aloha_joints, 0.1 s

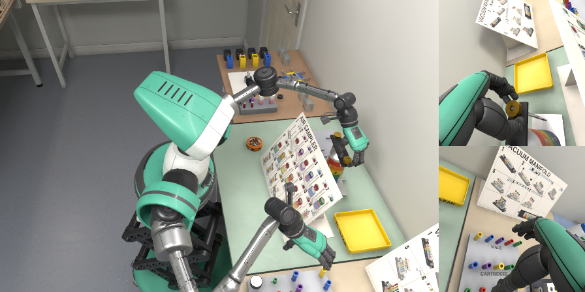R joints 87 60 -46 122 -110 101 -129, 475 -213 248, 0 0 -100, 100 0 0, 96, tips 15 -12 123, 21 106 124, 4 106 125, -13 107 122, -28 104 102. L joints 119 53 -96 84 110 -66 -14, 593 215 218, -2 1 -100, -71 70 2, 31, tips 17 -24 124, 24 -69 125, 6 -70 125, -10 -42 56, -22 -42 51. Torso joints 215. Base. Camera 337 -745 1188, -16 67 -72, 97 25 2
[2.079, 0.932, -1.673, 1.467, 1.915, -1.159, -0.253, 0.32, 0.017, -0.024, 0.124, 0.024, -0.069, 0.125, 0.006, -0.070, 0.125, -0.010, -0.042, 0.056, -0.022, -0.042, 0.051, 1.517, 1.042, -0.799, 2.125, -1.914, 1.765, -2.251, 1.00, 0.015, -0.012, 0.123, 0.021, 0.106, 0.124, 0.004, 0.106, 0.125, -0.013, 0.107, 0.122, -0.028, 0.104, 0.102, 0.215, 0.000, 0.000, 0.000]

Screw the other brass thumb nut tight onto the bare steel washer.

[2.192, 0.949, -1.799, 1.638, 1.617, -1.114, 0.394, 0.34, 0.016, -0.023, 0.124, 0.024, -0.070, 0.125, 0.006, -0.070, 0.125, -0.010, -0.040, 0.061, -0.021, -0.039, 0.055, 1.511, 1.044, -0.802, 2.127, -1.917, 1.759, -2.251, 1.00, 0.015, -0.012, 0.123, 0.021, 0.106, 0.124, 0.004, 0.106, 0.125, -0.013, 0.107, 0.122, -0.028, 0.104, 0.102, 0.217, 0.000, 0.000, 0.000]
